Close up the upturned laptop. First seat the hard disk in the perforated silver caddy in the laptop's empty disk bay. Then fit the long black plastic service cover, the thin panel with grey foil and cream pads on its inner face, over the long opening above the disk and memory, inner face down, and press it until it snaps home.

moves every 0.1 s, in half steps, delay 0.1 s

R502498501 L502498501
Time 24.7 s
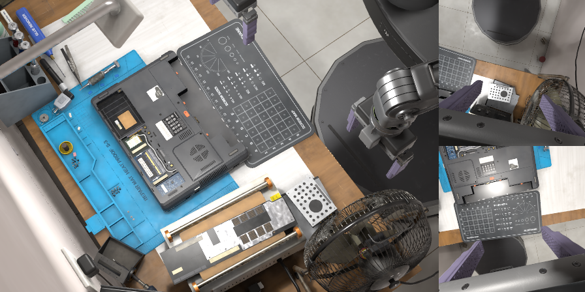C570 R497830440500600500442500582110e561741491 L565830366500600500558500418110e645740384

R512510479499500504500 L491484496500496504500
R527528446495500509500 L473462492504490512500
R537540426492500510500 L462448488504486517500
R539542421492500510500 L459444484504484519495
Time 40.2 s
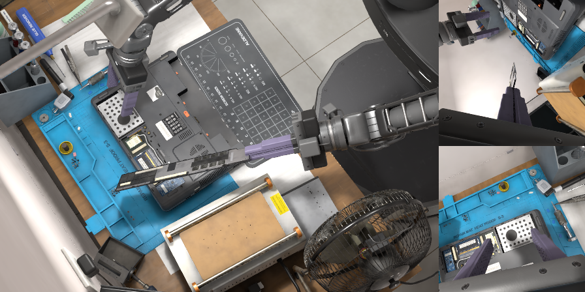C570 R433862411475594478459511591077e524786466 L503839369403520487523561424001e616755370

R541416511492528482505 L495510530402532492500e473498532
R546428513493528480500 L498510533401534494500e474500529
R550446515493530480503 L498510533403534497500e472500528
R554460516492530482500 L498510538403536501500e471504530
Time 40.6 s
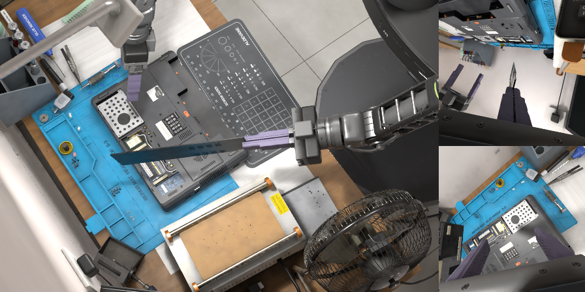C570 R442845414483596476482520596089e528775470 L501842376402520498501491400001e610755377

R557474518492528482500 L498510544404538506500e471506532
R562488517492528482500 L501510548402540510500
R564498518493530480500 L504508551403540514500
R566502519491530479500 L506510552404542517500
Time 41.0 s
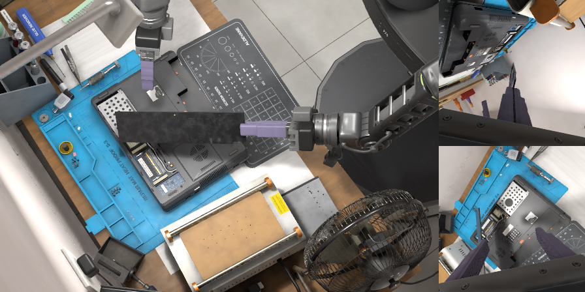C570 R455840417490596474508527596089e534764476 L501845386403519513477426437001e604755384

R567504521490530481500 L508510552404542521500
R567506521492528482500 L512508552406542528500
R566504517492528482500 L515508551418540529500
R566504517493530480500 L514506546439534524500e484510507
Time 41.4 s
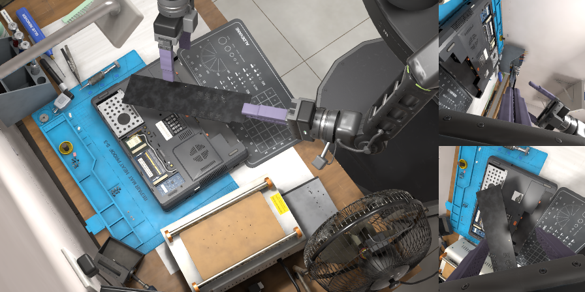C570 R469842422497595468533531589089e541755484 L503847398407518531484402510001e598757391

R552502516493522484500 L514502537463526518500e495506490
R525500507497510492500 L513500528484518509500e501504485
L511500517497510503500e502502488
hold
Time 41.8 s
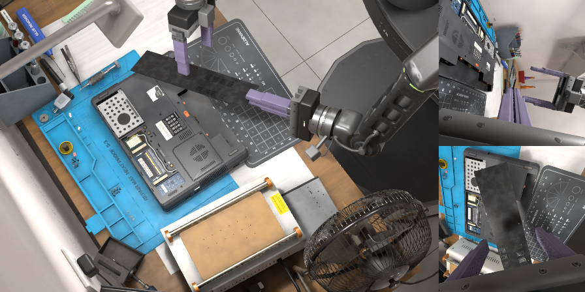C570 R477842424501594465548531582089e546751489 L505848405412518543499406535001e597759391

L504498501
hold
L502498501500500500500
hold
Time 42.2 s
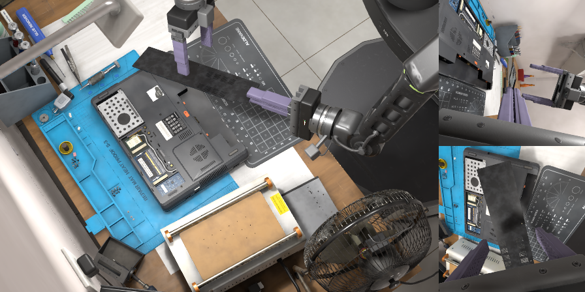C570 R477842424501594465548530582089e545751489 L505848406412517544499406535001e597759391

hold
L503498499
hold
L505498498
hold
L504498500
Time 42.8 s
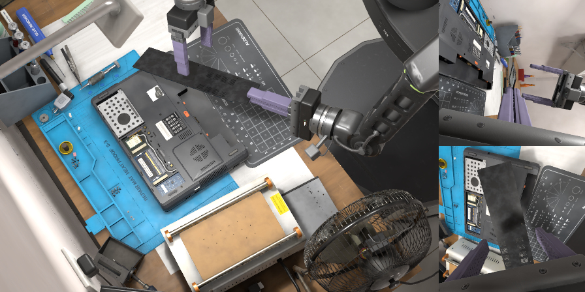C570 R477842424501594465548530582089e545751489 L506848406412517544499406535001e597759391

hold
hold
R501520492
R500540483
R499544480499498502500
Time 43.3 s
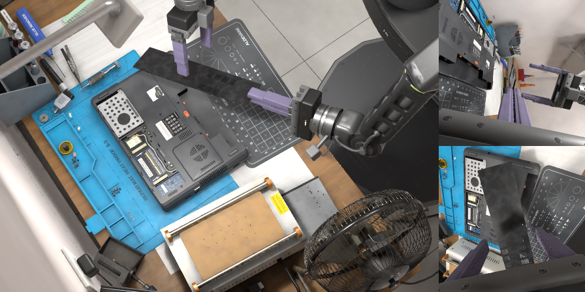C570 R477844424501594465548530582089e545751488 L506848406412517544499406535001e597759391

R499536485
R500528489
R502520490
R502510494
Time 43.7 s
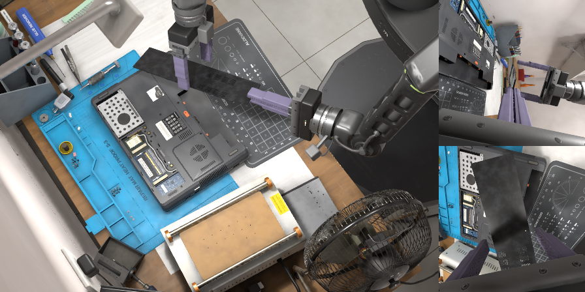C570 R476853420501594465547531583089e541754485 L506848406412517544499406535001e597759391

hold
hold
R502496501500500500496
hold
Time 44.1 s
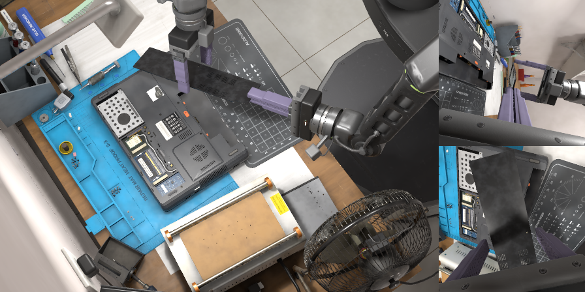C570 R476854420501594465547531583089e541755485 L506848406412517544499406535001e597759391

hold
R503498499500500500496
R503498499500500500496
R504498501500500500496
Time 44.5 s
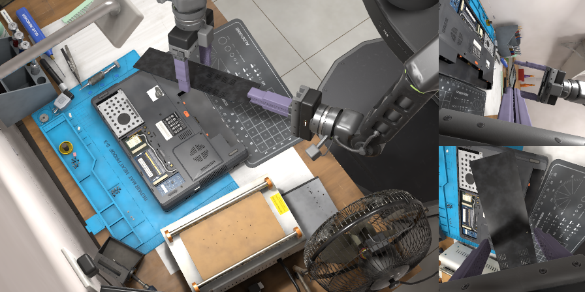C570 R476854419501594465547531583081e541755485 L506848406412517544499406535001e597759391

R504498501500500500496
R502498501500500500496
R503498499500500500496
R503498499500500500496
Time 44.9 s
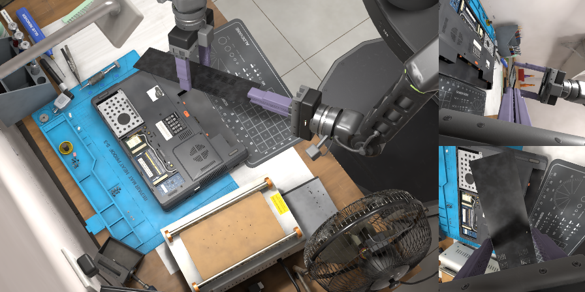C570 R476854420501594465547531583073e541755485 L506848406412517544499406535001e597759391

R502498501500500500496
R502498501500500500496
hold
R502498501500500500496
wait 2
L502498501500500500529
hold
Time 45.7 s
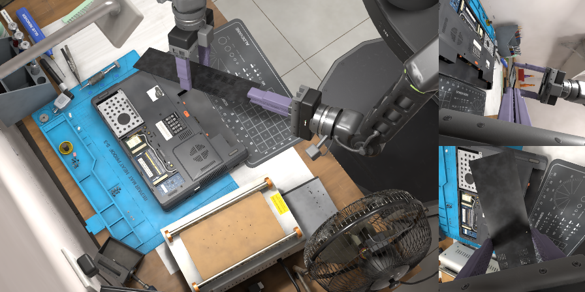C570 R476854420501594465547531583072e541755485 L506848406412517544499406535001e597759391

R503498499
hold
hold
hold
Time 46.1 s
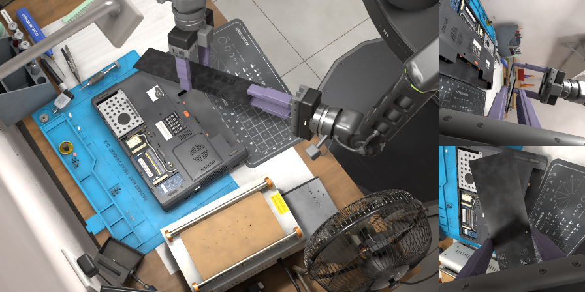C570 R476854420501594465547531583072e541755485 L506848406412518544499406535024e597759391

hold
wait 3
R491500496 L505498498
R471500491 L510496495e508498486
R458504482501504503500 L516494493e512496479
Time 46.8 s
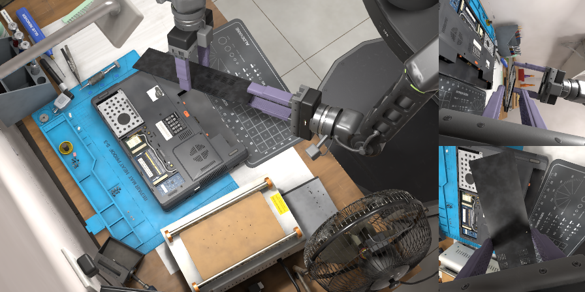C570 R475854419501594465547531583072e540756484 L506848406412517544499406535030e597758391

R454510474502512505500 L517492494e513494482
R453518465504520506500 L522490500e516492487
R451524455505526508500 L528486506
R450528451507530509500 L532482510
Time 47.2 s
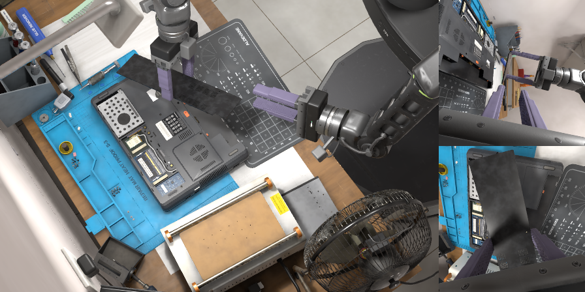C570 R465857414497594467553530579072e535762477 L509846405412517544499406535030e601757387

R451528449507534509500 L537476514
R451528449506534511500 L538474517
R450528451506532511500 L540474518
R453528454507530509500 L531480514
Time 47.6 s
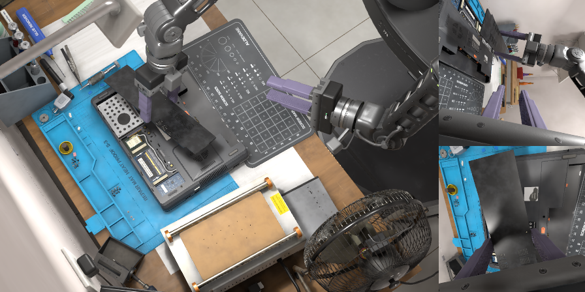C570 R454864402484595475569529566072e533772463 L517842408412518544499406535030e608751387

R460528459505526508500 L514490508
R469530469502516507500
R477534481500508504500
R486526491
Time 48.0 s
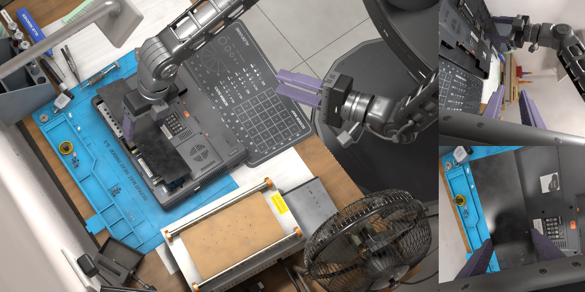C570 R445871393475595482579530554072e531787451 L521839409412518544499406535030e611749387

R495510496
R500498500
hold
hold
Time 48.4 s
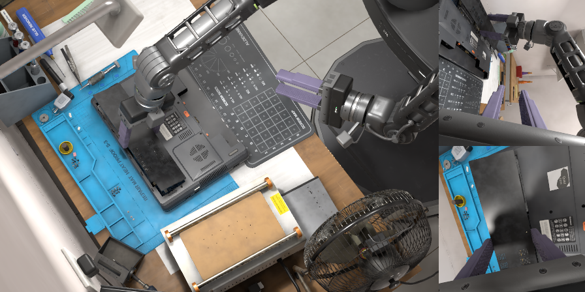C570 R443875392474595482579531553072e530792450 L521839409412517544499406535030e611749387

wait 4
R502504501
R501508503
R501512503
R501510503
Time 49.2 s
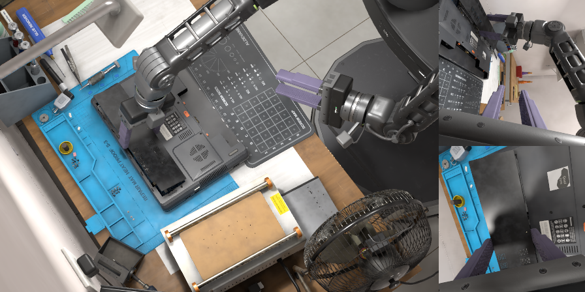C570 R443876392474595483579531553072e530793450 L521839409412517544499406535030e611749387

R502510501
R502508501
R502504501500500500500
R502500501500500500510
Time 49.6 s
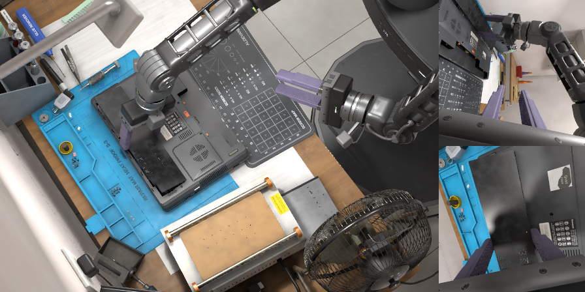C570 R443879392474595483579531553072e529794449 L521839409412517544499406535030e611749387

R504498501500500500507
hold
hold
hold
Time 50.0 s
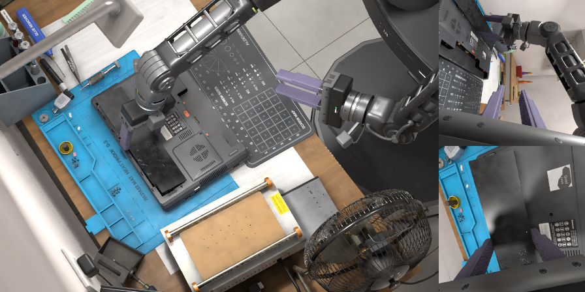C570 R443879392474595483579531553072e529795449 L521839409412517544499406535030e611749387

hold
hold
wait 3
R491486495499500504500
R482476487495500509500
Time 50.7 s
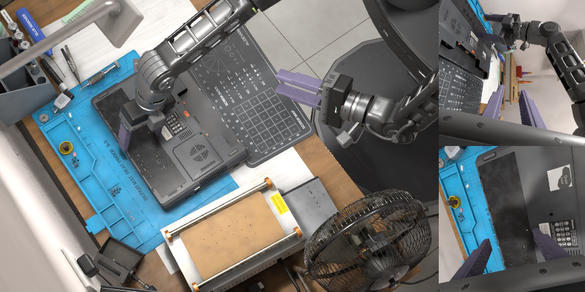C570 R442879392474595483579531553079e529795449 L521839409412517544499406535030e611749387

R471480480489500517500
R464488476486500520500
R472498483490500515500
R484508492495500509500
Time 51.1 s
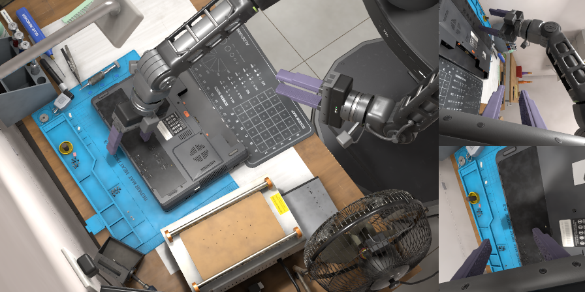C570 R435875387463590475575544550079e529794449 L521839409412517544499406535030e611749387

R494510498
R501512498
R503512499
R502516501
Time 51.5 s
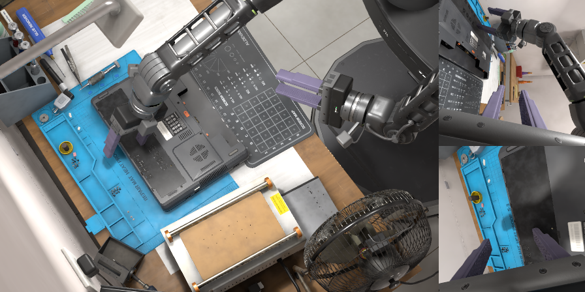C570 R434878386461588474573547549079e529796449 L521839409412517544499406535030e611749387

R502520501
R502524501
R502526501
hold
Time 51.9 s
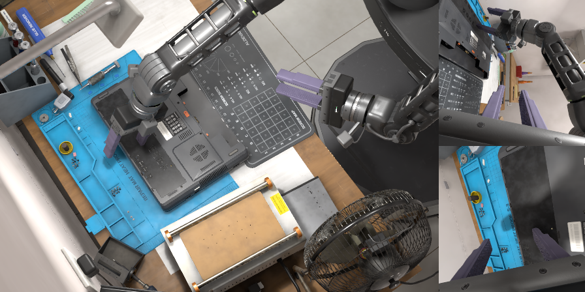C570 R434878387461589474574546549078e529797449 L521839409412517544499406535030e611749387

hold
R502532501
R502536501
R502538501
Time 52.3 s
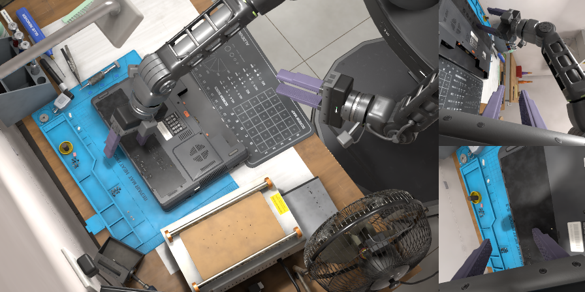C570 R434878387462589475574546550078e529798449 L521839409412517544499406535030e611749387

hold
hold
R504510501
R507482503
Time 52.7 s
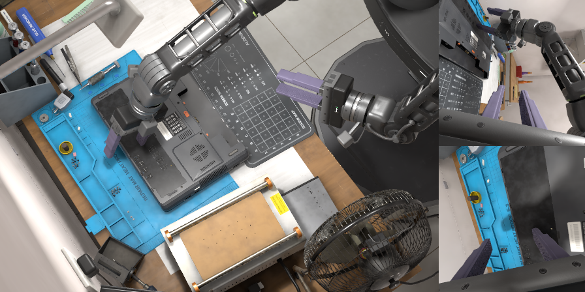C570 R434878387462589475574546550077e529798449 L521839409412517544499406535030e611749387

R516452508 L501498503
R524424516
R539416526
R548418531
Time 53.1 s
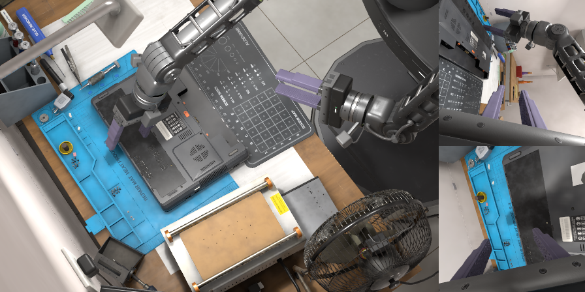C570 R438867389461588474573547549079e531786451 L521839409412517544499406535030e611749387

R552418537500500500500
R550426536
R534454524
hold
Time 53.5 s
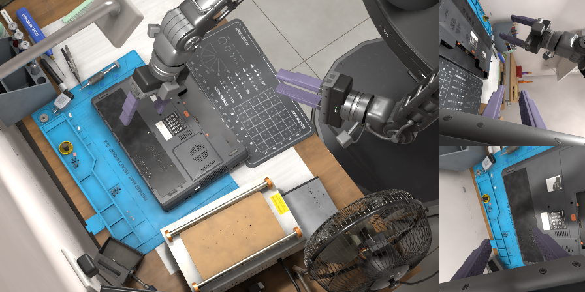C570 R448850396460588473573548549079e541764459 L521839409412517544499406535030e611749387

hold
hold
hold
hold
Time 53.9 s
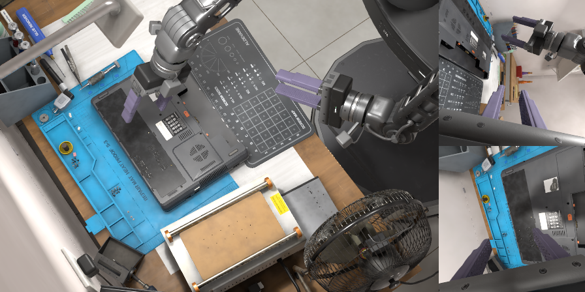C570 R448850397461588474573547549079e542763459 L521839409412517544499406535030e611749387

hold
hold
hold
hold
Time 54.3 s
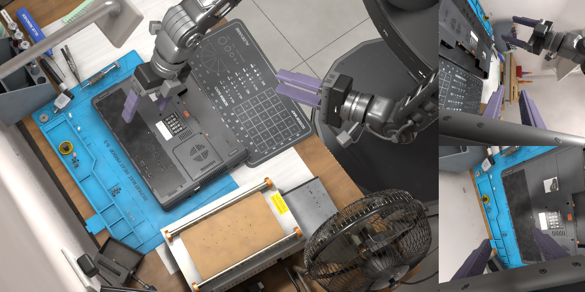C570 R448850397461588474573547549079e542763459 L521839409412517544499406535030e611749387

hold
hold
hold
hold
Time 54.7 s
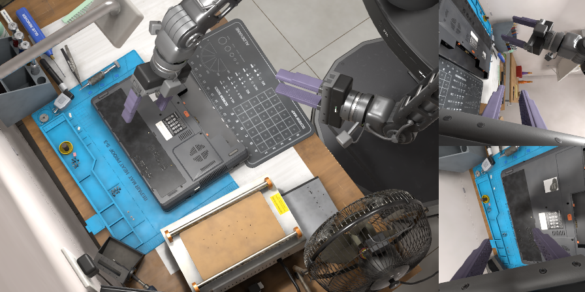C570 R448850397461588474573547549079e542763459 L521839409412517544499406535030e611749387

done
